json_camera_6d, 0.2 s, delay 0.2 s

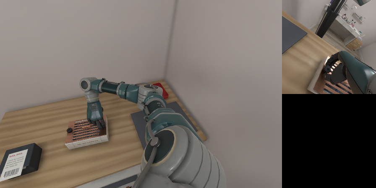R -213 158 714, 1 72 70, 25 67 -70, 24, tips 15 27 125, 24 66 126, 6 67 125, -10 40 66, -21 39 59. Base. Head -64 44. Camera 692, 0 -72 -69
{"arm": {"position": [-0.213, 0.158, 0.714], "rotation": [0.968, -0.184, 0.172, 0.251, 0.671, -0.698], "gripper": 0.024, "thumb": [0.015, 0.027, 0.125], "index": [0.024, 0.066, 0.126], "middle": [0.006, 0.067, 0.125], "ring": [-0.010, 0.040, 0.066], "little": [-0.021, 0.039, 0.059]}, "base": [0.000, 0.000, 0.000], "head": [-1.125, 0.764]}

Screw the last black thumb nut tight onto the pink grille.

{"arm": {"position": [-0.213, 0.158, 0.715], "rotation": [0.986, -0.125, 0.109, 0.165, 0.684, -0.710], "gripper": 0.006, "thumb": [0.015, 0.033, 0.123], "index": [0.023, 0.060, 0.125], "middle": [0.006, 0.062, 0.125], "ring": [-0.010, 0.040, 0.065], "little": [-0.021, 0.039, 0.059]}, "base": [0.000, 0.000, 0.000], "head": [-1.124, 0.764]}
